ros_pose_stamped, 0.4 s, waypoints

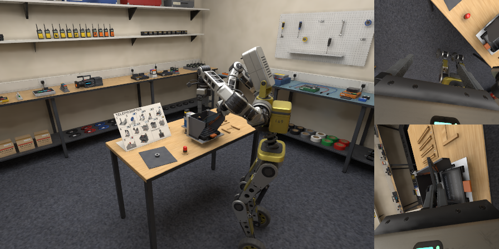R 361 -116 255, 42 -62 -66, -63 33 -71, 6. L 350 301 437, 0 0 -100, 0 -100 0, 110. Base. Camera -51 1502 874, 36 -85 -39, -92 -38 -1
right_pose: {position: {x: 0.3613, y: -0.1159, z: 0.2555}, orientation: {x: -0.414, y: 0.813, z: -0.406, w: 0.054}}
right_gripper: {position: 0.0056}
left_pose: {position: {x: 0.3496, y: 0.3006, z: 0.4366}, orientation: {x: 1.000, y: 0.000, z: 0.000, w: 0.000}}
left_gripper: {position: 0.1100}
base: {forward: 0.0000, left: 0.0000, turn_left: 0.000}

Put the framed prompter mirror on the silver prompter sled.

right_pose: {position: {x: 0.4087, y: -0.1404, z: 0.2032}, orientation: {x: -0.414, y: 0.813, z: -0.405, w: 0.056}}
right_gripper: {position: 0.0000}
left_pose: {position: {x: 0.3497, y: 0.3004, z: 0.4370}, orientation: {x: 1.000, y: 0.000, z: 0.000, w: 0.000}}
base: {forward: -0.0001, left: 0.0000, turn_left: 0.000}
